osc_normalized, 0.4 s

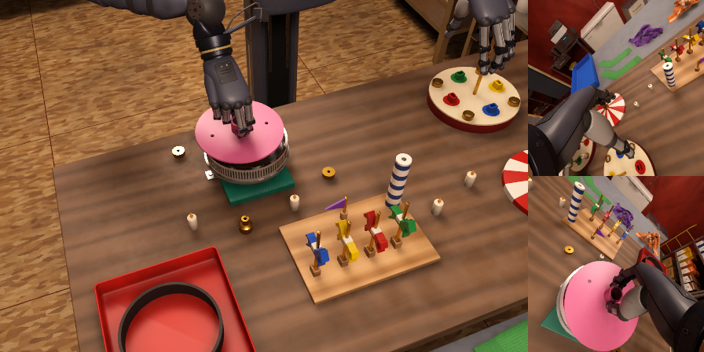R 511 -319 125, -1 0 -100, 100 2 -1, 25, tips 15 27 124, 24 67 126, 6 66 125, -10 43 56, -22 42 51. L 614 99 248, 0 0 -100, -100 0 0, 96, tips 15 12 123, 21 -106 124, 4 -106 125, -13 -107 122, -28 -104 102. Base. Camera 1233 -533 833, -61 22 -76, 36 93 -2

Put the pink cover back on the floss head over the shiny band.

[0.007, 0.053, -0.019, 0.000, 0.000, 0.000, 0.79, 0.000, 0.000, 0.000, 0.000, 0.000, 0.000, 0.000, 0.000, 0.000, 0.000, 0.000, 0.000, 0.000, 0.000, 0.000, 0.000, 0.000, 0.000, 0.000, 0.000, 0.000, -1.00, 0.000, 0.000, 0.000, 0.000, 0.000, 0.000, 0.000, 0.000, 0.000, 0.000, 0.000, 0.000, 0.000, 0.000, 0.000, 0.000, 0.000, 0.000]
